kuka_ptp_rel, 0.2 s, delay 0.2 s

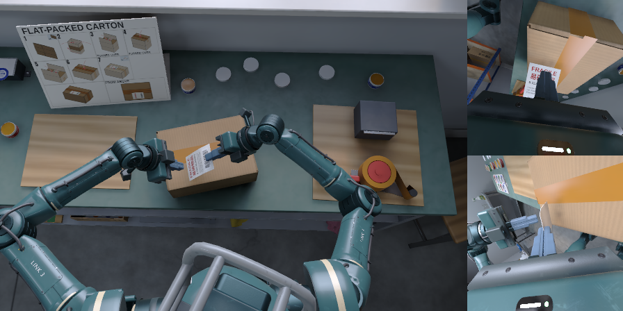R joints 49 31 -51 97 92 -70 -137, 459 -7 214, -6 77 -64, 6 -64 -77, 0. L joints 81 46 -94 105 96 -56 -30, 452 88 179, 4 -49 -87, 100 9 -1, 0. Torso joints 488. Base. Camera 122 -33 1265, 30 -4 -95, -12 -99 0

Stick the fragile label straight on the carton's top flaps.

R: PTP_REL {A1 -0.63, A2 0.32, A3 0.06, A4 -0.29, A5 0.07, A6 0.22, A7 -0.95}
L: PTP_REL {A1 0.03, A2 -0.01, A3 -0.01, A4 0.03, A5 -0.02, A6 0.00, A7 0.05}
